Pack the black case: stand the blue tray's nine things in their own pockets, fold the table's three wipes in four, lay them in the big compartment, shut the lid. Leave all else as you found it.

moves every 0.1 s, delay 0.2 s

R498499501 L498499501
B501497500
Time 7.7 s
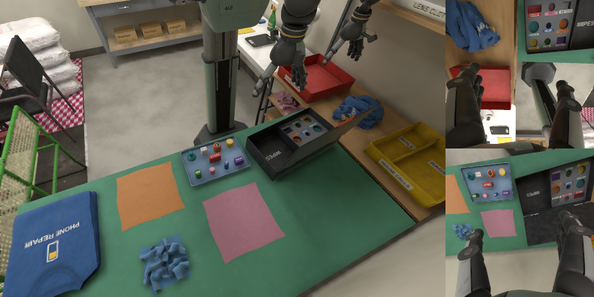C553 R543597385499600500593500536126t500425645i523574647m500574647r477574647e481514429 L626616460501600500407500464126t500576645i523426647m500426647r477426647e636510528

B503489500
B506477500
B509466500
B512457499
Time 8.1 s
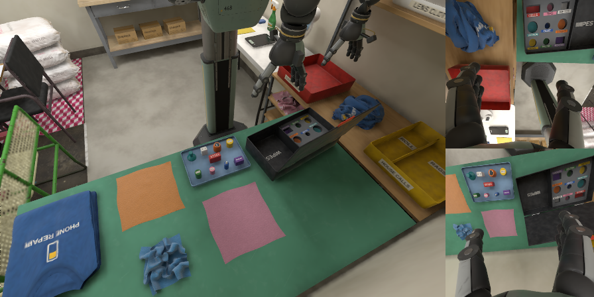C553 R542597384499600500593501536126t500425645i523574647m500574647r477574647e480514428 L624616459500600500407500464126t500576645i523426647m500426647r477426647e634510527

B514449499
B515443499
B516440499
B516439499
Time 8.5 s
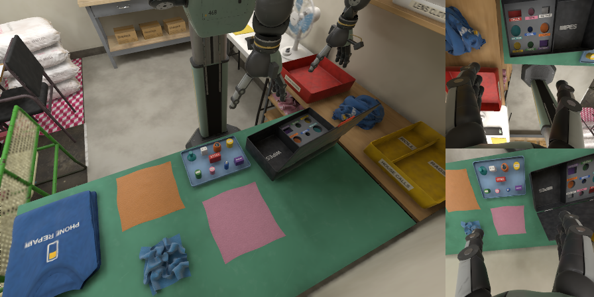C553 R523597370499600501593500536126t500425645i523574647m500574647r477574647e464515416 L605616445500600500406500465126t500576645i523426647m500426647r477426647e619509515

B516439500
B516441500
B515446499
B513452499
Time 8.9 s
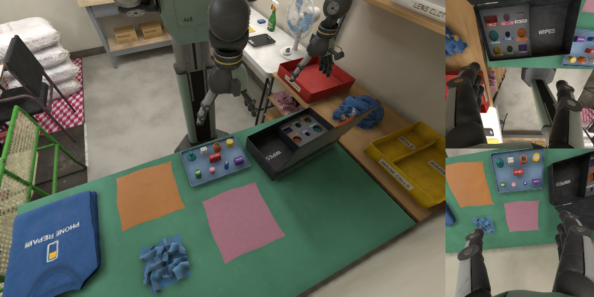C553 R500597355499600500593501536126t500425645i523574647m500574647r477574647e442514400 L583616429500600500406500465126t500576645i523426647m500426647r477426647e597510499

B510461499
B508471499
B505482500
B502493500
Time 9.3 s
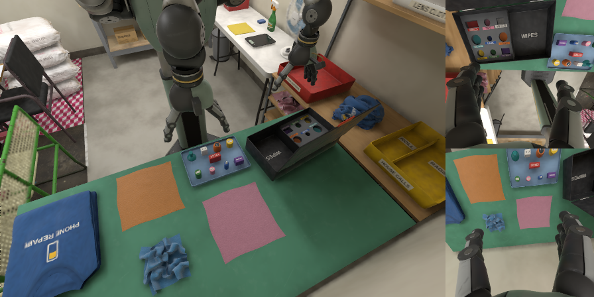C553 R481597341500600501593500535126t500425645i523574647m500574647r477574647e421514385 L564615415501600500406501465126t500576645i523426647m500426647r477426647e576510484

hold
hold
hold
hold
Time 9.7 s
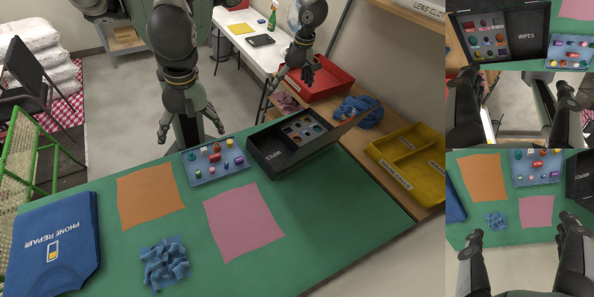C553 R481597341499600500593501536126t500425645i523574647m500574647r477574647e419514384 L564616415500600500406500465126t500576645i523426647m500426647r477426647e575510483

hold
hold
hold
hold
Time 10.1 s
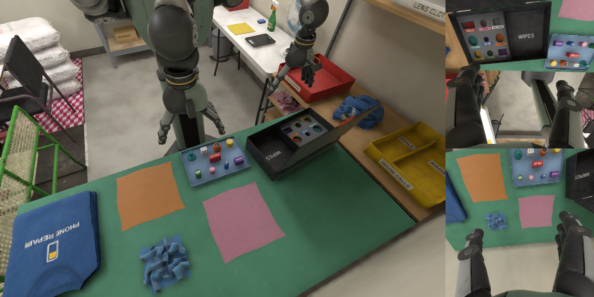C553 R480597340499600500594501535126t500425645i523574647m500574647r477574647e419514384 L564616415500600500406500465126t500576645i523426647m500426647r477426647e575510482

hold
L499499501
L500498501500498500500
L503497503499495500500
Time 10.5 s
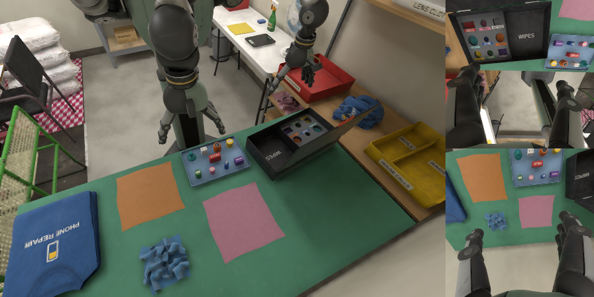C553 R481597340499600500593501536126t500425645i523574647m500574647r477574647e419514384 L564616415500600500406500465126t500576645i523426647m500426647r477426647e575510483

L507497505498493500500
L510497507498491500500e503501509
L512497508498489501500e502501511
L513497509498487501500e504503514
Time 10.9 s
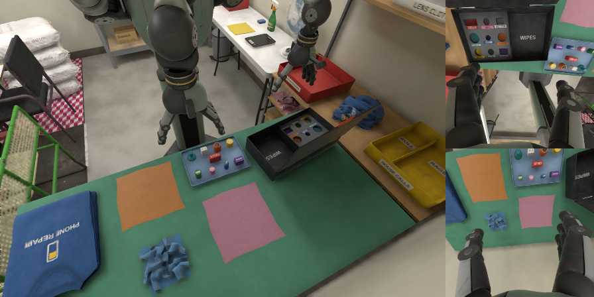C553 R481597340499600500594501535126t500425645i523574647m500574647r477574647e419514384 L566615416500600498409499458126t500576645i523426647m500426647r477426647e576511485

L514497510497485501500e505505516
L515498511497483502500e506507519
L514500513497481503500e507509521
L514501514497479504500e507511522
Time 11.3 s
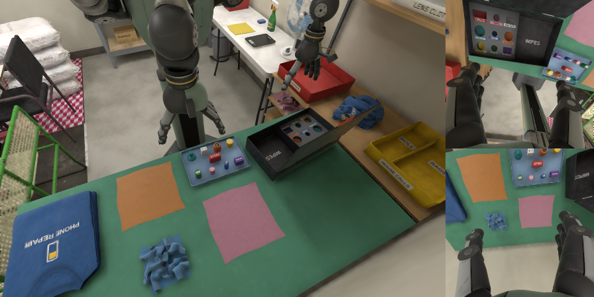C553 R481597340499600500593501535126t500425645i523574647m500574647r477574647e419514384 L574614421498600493423494437126t500576645i523426647m500426647r477426647e578513496

L513503514497479505500e507513523
L511505514497478506500e508517524
L509507514497477507500e508520524
L506510513497476508500e508522523
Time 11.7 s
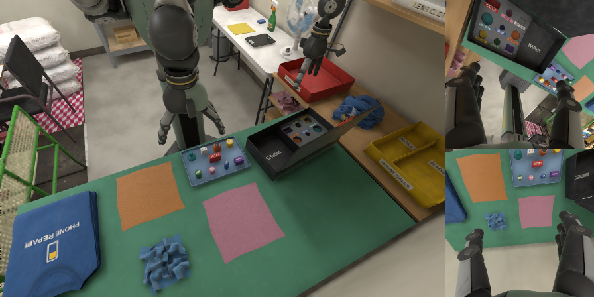C553 R481597340499600500593501536126t500425645i523574647m500574647r477574647e419515384 L579616426494599487444486418126t500576645i523426647m500426647r477426647e580517505

L501513511498476509500e509526521
L496516509499476511500
L492518506499476512500
L487519502500478513500e510537513
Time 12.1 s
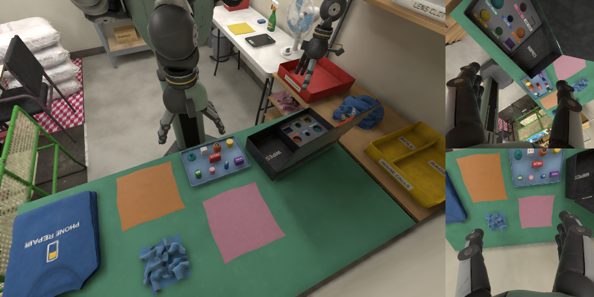C553 R481597340499600500593501535126t500425645i523574647m500574647r477574647e419514384 L582621431487597479480477405126t500576645i523426647m500426647r477426647e584528517

L481520499501479515500e510541509
L476521495501480515500e509542505
L471520491502481515500e508541499
L466518487504483516500e509542492
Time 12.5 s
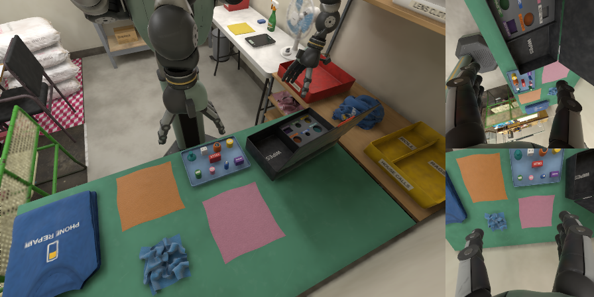C553 R481597340499600500593501535126t500425645i523574647m500574647r477574647e419515384 L575630430474592472519477405126t500576645i523426647m500426647r477426647e587543523

L461517484505485516500e508542485
L457515481506487515500e507541481
L453512481507489514500e506538475
L452509480507491513500e504532471
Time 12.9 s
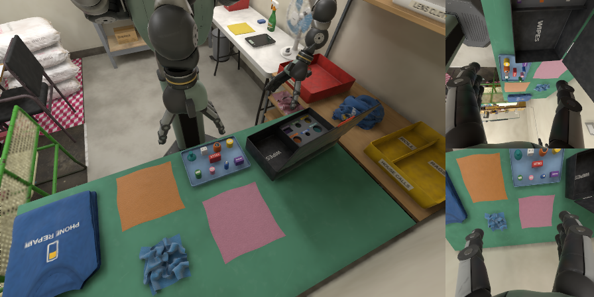C553 R481597340499600500593501535126t500425645i523574647m500574647r477574647e419515384 L561638423460586468547490412126t500576645i523426647m500426647r477426647e590560521

L451506481508493511500e503527465
R498499501 L450504483510494509500e502520460
L450502484510495507500e500517457
L452500486510496505500e498512455
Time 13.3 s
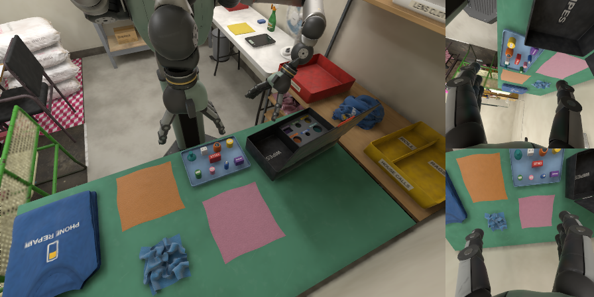C553 R481597340499600500593501535126t500425645i523574647m500574647r477574647e419515384 L540642414448581472558510419126t500576645i523426647m500426647r477426647e593574508

L456500490511497503500e497505455
L460500493511498501500e495500453
L464500495511498498500e494493456
L468500497510497496500e492488456
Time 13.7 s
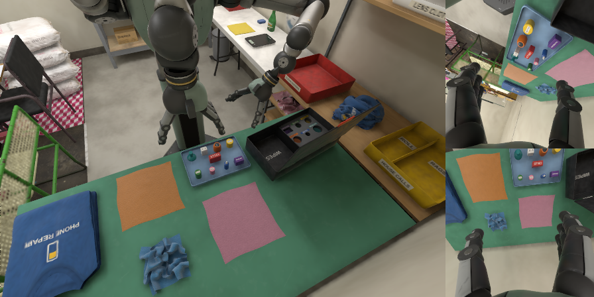C553 R481597340499600500593501535126t500425645i523574647m500574647r477574647e419515384 L518643407443581484562528426126t500576645i523426647m500426647r477426647e593579484

L474500499509497494500e491484460
L479501501509497492500e489483461
L485502501508497490500e487480462
L490503501507496489500e486475466
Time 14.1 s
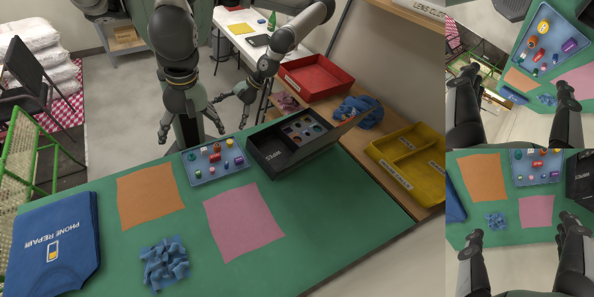C553 R481597340499600500593501535126t500425645i523574647m500574647r477574647e419514384 L507644406449585492566534433126t500576645i523426647m500426647r477426647e590574471

L496503501506496489500e487473469
L500502502505495488500e486474473
L503501501503495488500e486474477
L506501500502495488500e486474480
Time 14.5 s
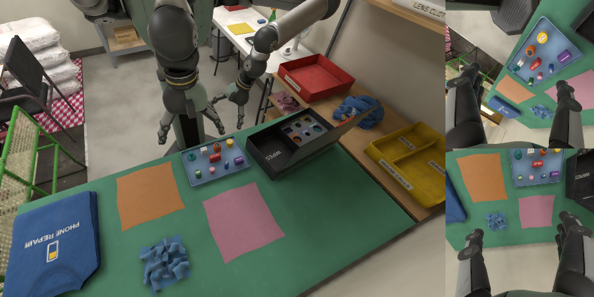C553 R481597340499600500593501535126t500425645i523574647m500574647r477574647e419515384 L505645406463593499575530441126t500576645i523426647m500426647r477426647e585564456

L509500500502494488500e485475482
L511500500502494489500e484477484
L512499498501495490500e486479487
L512498498500495490500e485480488
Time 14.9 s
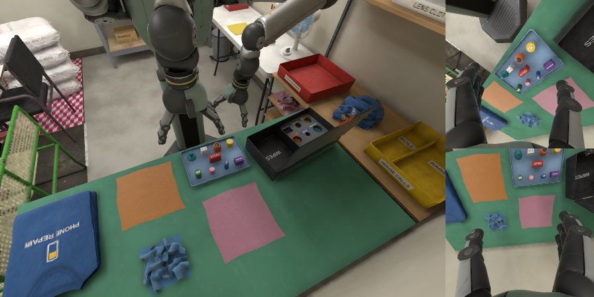C553 R481597340499600500593501536126t500425645i523574647m500574647r477574647e419515384 L509646406480598501584518450126t500576645i523426647m500426647r477426647e579552447

L511497499499495491500e487482491
L510497499499496492500e490485493
L509497499500497494500e491488494
L507498499500498495500e493492495
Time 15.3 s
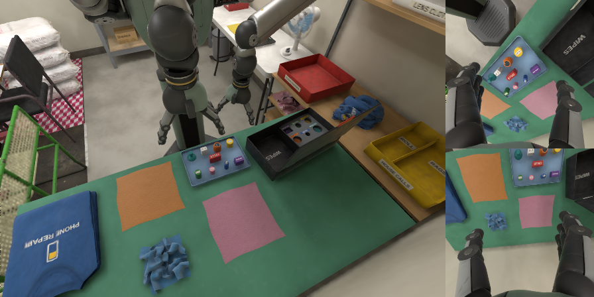C553 R481597340499600500593501535126t500425645i523574647m500574647r477574647e419514384 L514646405493600500590506456126t500576645i523426647m500426647r477426647e574543442

L504498500499498497500e494494497
L502499501
L500499501500500499500
hold
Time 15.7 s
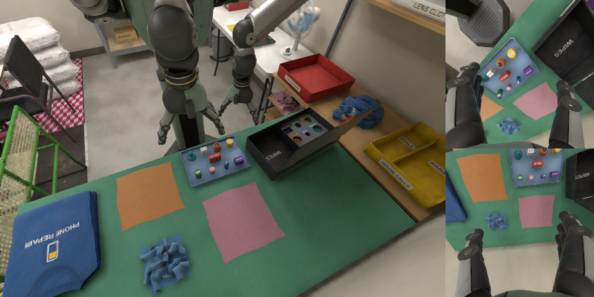C553 R481597340499600500593501535126t500425645i523574647m500574647r477574647e419514384 L517645405499600500591501460126t500576645i523426647m500426647r477426647e571539441

L499499501
hold
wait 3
L498498501
hold
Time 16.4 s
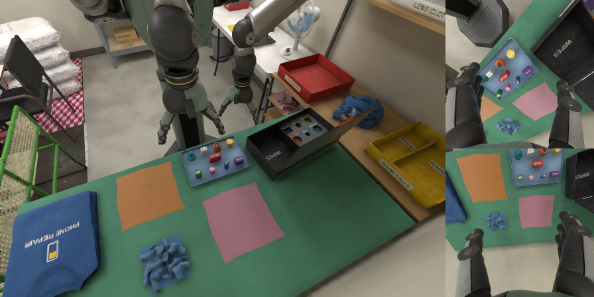C553 R481597340499600500593501535126t500425645i523574647m500574647r477574647e419514384 L518645405500600500591500459126t500576645i523426647m500426647r477426647e571539441

hold
hold
R491502502 L498502500t500497500i500503500m500503500r500503500
R483504502 L496505498t500493500i500507500m500507500r500507500
R476506502 L494507495t500490500i500510500m500510500r500510500
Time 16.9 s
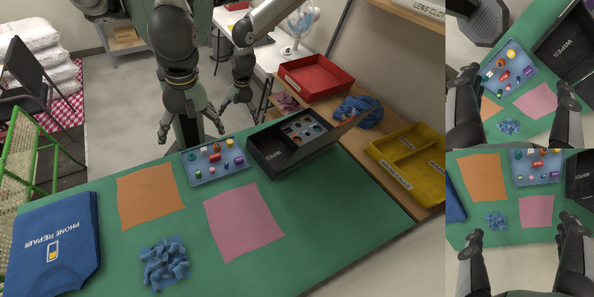C553 R481597340499600500593501535126t500425645i523574647m500574647r477574647e419514384 L517645405500600500591500459126t500576645i523426647m500426647r477426647e571538441

R471508502 L493509493t500489500i500510500m500510500r500510500
R468509502 L493510494t500490500i500510500m500510500r500510500
R469509503 L494510494t500492500i500511500m500511500r500511500
R470508503 L494509494t500494500i500511500m500511500r500511500
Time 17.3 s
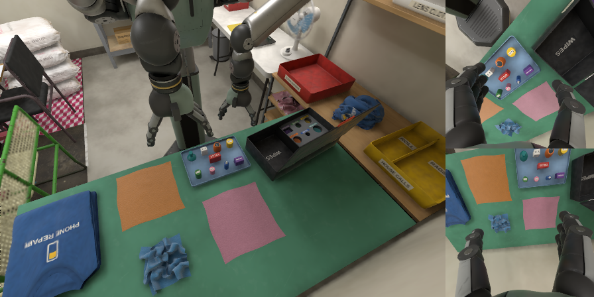C553 R471600340499600500593501535126t500425645i523574647m500574647r477574647e409514382 L516648402500600500591500459113t500566645i523436647m500436647r477436647e569541437

R469508503500500500500e474502499 L494510494t500494500i500511500m500511500r500511500
R469509503e474502500 L495510494t500494500i500511500m500511500r500511500
R469509503e475503500 L494510494t500493499i500511500m500511500r500511500
R469509503e475504501 L494510493t500492499i500511500m500511500r500511500
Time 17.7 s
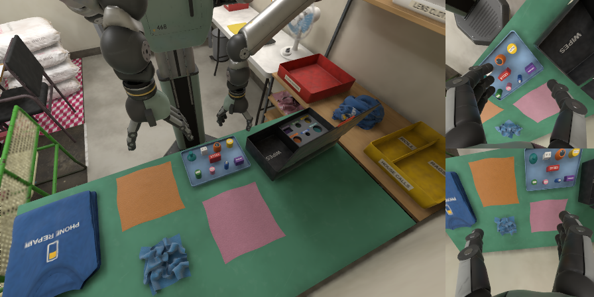C553 R458604341500600500593500536126t500425645i523574647m500574647r477574647e396515380 L513653399500600500591500459092t500558646i523449647m500449647r477449647e566544434

R469509503 L494509493t500491500i500512500m500512500r500512500
R470508502 L494509494t500490500i500512500m500512500r500512500
R470508502500500500500 L495510494t500490500i500505500m500505500r500505500
R470508503 L495510494t500490500i500505500m500505500r500505500
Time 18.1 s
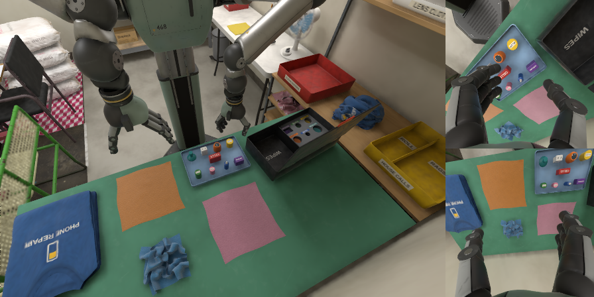C553 R442609341500600500593500536126t500425645i523574647m500574647r477574647e380517381 L511658395500600501591500459069t500549645i523463647m500463647r477463647e562548429

R469509503 L495510494t500490500
R470509503 L494509494499500500500t500489500
R471508503e480505506 L494509494t500497499i500503499m500503499r500503499
R473508503e482504506 L495509494t500491498i500506499m500506499r500506499
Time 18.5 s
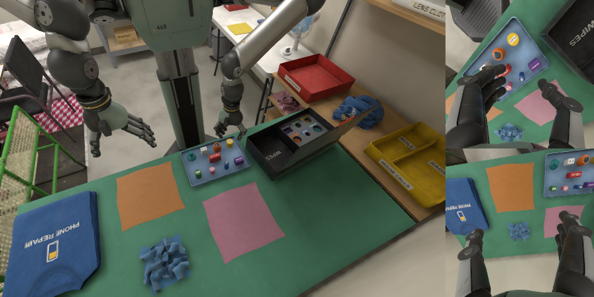C553 R429613341500600500593500536126t500425645i523574647m500574647r477574647e369521383 L508663392500600500591500459052t500539645i523469647m500469647r477469647e559551426

R477506503e485505505 L496508495t500498500i500501500m500501500r500501500
R482505503 L498505497t500497500i500501500m500501500r500501500
R488503502 L499504499i500497500m500497500r500497500
R495500502 Li500498500m500498500r500498500
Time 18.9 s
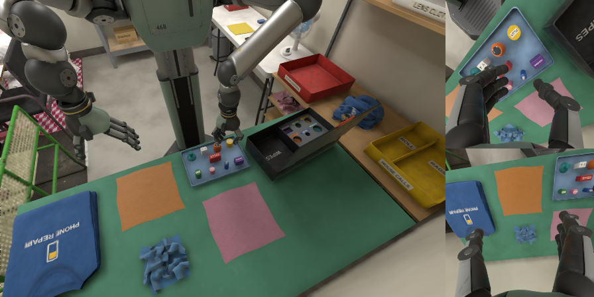C553 R418617341500600500593500536126t500425645i523574647m500574647r477574647e360523385 L506667389500600500591500460042t500532644i523472646m500472646r477472646e557554424

hold
hold
hold
hold
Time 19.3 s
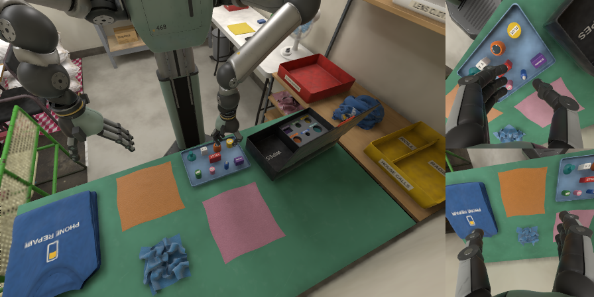C553 R415618341500600500593500536126t500425645i523574647m500574647r477574647e359523386 L506668389500600500591500460044t500532645i523471646m500471646r477471646e556555423

L500499501
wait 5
R501498502 L502499502
hold
hold
